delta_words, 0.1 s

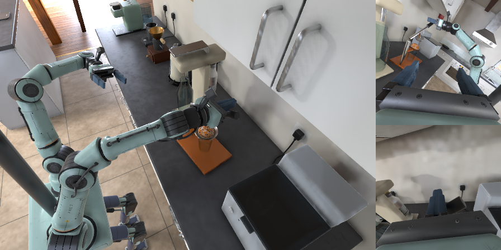R 138 475 477, 80 21 56, 57 0 -82, 0. L -331 563 703, 72 7 -69, -63 -35 -70, 94. Camera 1762, -1 78 63, 100 1 0

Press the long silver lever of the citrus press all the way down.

R right 16 down 49 near 24 tipnear 3 tipleft 4 open 1 L right 0
